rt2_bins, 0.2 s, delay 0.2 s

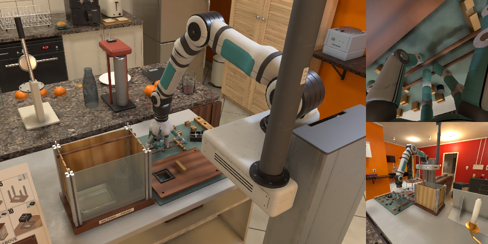R 628 79 43, 0 0 -100, 100 0 0, 22, tips 0 -19 147, 112 -36 130, 12 15 147, -11 15 147, -109 -35 133. Base. Camera -428 679 935, 70 -47 -53, -54 -84 5

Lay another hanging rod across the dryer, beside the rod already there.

0 128 128 128 128 128 128 222 128 128 128 128 128 128 127 128 127 129 127 128 128 128 128 128 128 128
